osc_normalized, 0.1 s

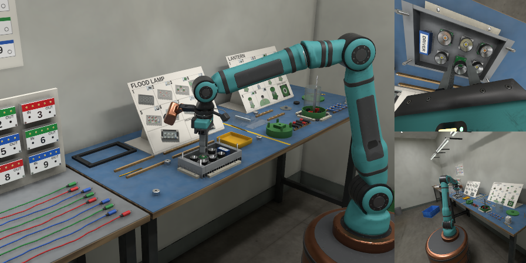R 519 507 67, 0 0 -100, -47 88 0, 28. Base. Camera -501 1696 730, 62 -70 -36, -75 -66 1

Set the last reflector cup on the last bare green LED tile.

[-0.002, -0.002, -0.030, 0.000, 0.000, 0.000, 1.00, 0.000, 0.000, 0.000]
